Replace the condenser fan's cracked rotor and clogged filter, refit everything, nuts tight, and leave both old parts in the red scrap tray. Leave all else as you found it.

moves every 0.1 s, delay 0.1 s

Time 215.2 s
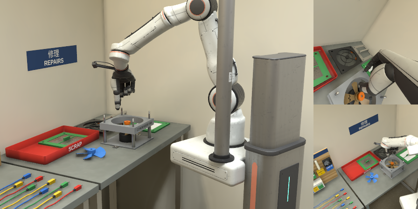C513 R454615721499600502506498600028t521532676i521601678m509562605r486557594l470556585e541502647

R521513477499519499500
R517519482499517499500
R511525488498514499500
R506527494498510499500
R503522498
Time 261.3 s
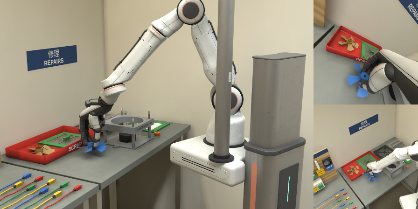C513 R428641664500600500430500572026t521541676i534588678m509590677r486557583l470557575e529506639

R516454520500496500500
R520455525500495499500r500502498l500501498
R523458530500495499500
R525464532500495499500
R528469536500495500500t502518495r499502499
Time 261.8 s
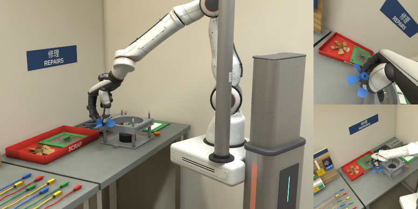C513 R439616679500600500424500565026t521541676i534588678m509590677r486559580l469559572e555499639

R530475540500495500500
R531484541500495499500
R532493541500496499500
R530499539501496499500
R529501537501496499500
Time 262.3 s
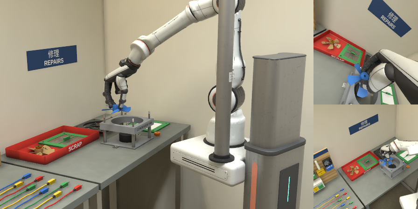C513 R455609700500600499418500558026t522542676i534588678m509590677r485561579l469559572e564499637

R524506531501496500500
R517517522501497500500
R511526513501497499500
R505527506
R502522502501498500500
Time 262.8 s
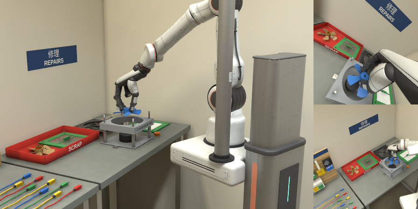C513 R463618711500600500415500553026t522542676i534588678m509590677r485561579l469559572e561499640

R502516499500499500500
R502510499
hold
R500500500
hold
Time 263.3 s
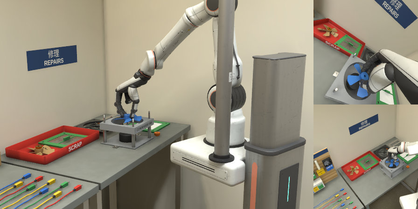C513 R463624711500600500415500552026t522542676i534588678m509590677r485561579l469559572e557499643

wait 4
R500498499
hold
R501499500
hold
hold
